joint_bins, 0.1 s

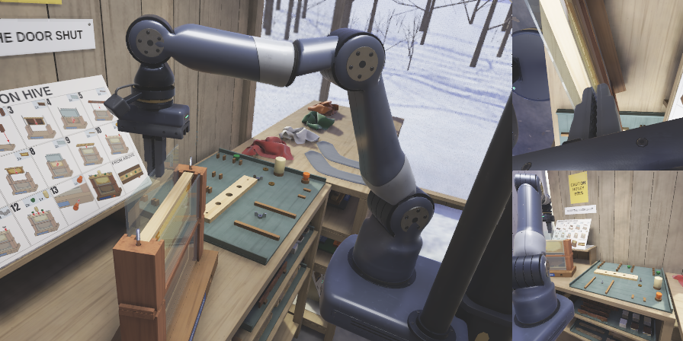R joints -38 37 47 0 97 -71, 478 329 346, 0 0 -100, 94 33 0, 3. Torso joints 556. Base. Camera 80 783 639, 36 -83 -43, -89 -44 9

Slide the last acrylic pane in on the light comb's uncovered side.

128 129 136 128 120 128 1 128 128 128 128
